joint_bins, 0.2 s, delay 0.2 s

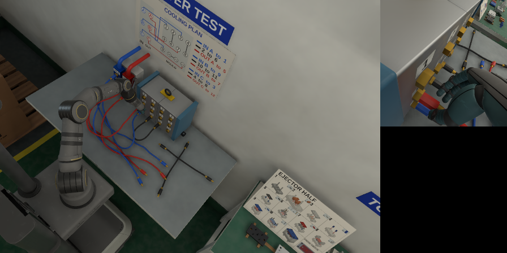R joints -49 53 -41 77 7 55 117, 578 134 122, 30 25 -92, -2 -96 -26, 24, tips 13 21 105, 19 58 105, 3 57 106. Torso joints 576. Base. Camera -75 -430 1392, 50 19 -84, 61 -77 19

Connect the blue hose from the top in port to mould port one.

121 118 124 139 124 129 127 76 128 128 128 128 128 128 128 128 128 128 128 128 128
